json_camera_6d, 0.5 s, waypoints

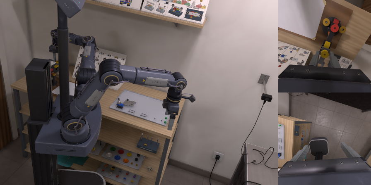R 147 138 1299, -13 84 52, 1 53 -85, 110. L -649 -256 2079, -13 84 52, -99 -15 -1, 34. Base. Camera 1136, 13 -84 -52
{"right": {"position": [0.147, 0.138, 1.299], "rotation": [0.992, 0.104, 0.073, 0.007, 0.526, -0.850], "gripper": 0.110}, "left": {"position": [-0.649, -0.256, 2.079], "rotation": [-0.071, 0.516, -0.854, -0.989, -0.147, -0.006], "gripper": 0.034}, "base": [0.000, 0.000, 0.000]}

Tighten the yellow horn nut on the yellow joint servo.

{"right": {"position": [0.147, 0.137, 1.299], "rotation": [0.992, 0.104, 0.072, 0.007, 0.527, -0.850], "gripper": 0.110}, "left": {"position": [-0.650, -0.256, 2.079], "rotation": [0.473, 0.510, -0.718, -0.872, 0.154, -0.465], "gripper": 0.034}, "base": [0.000, 0.000, 0.000]}
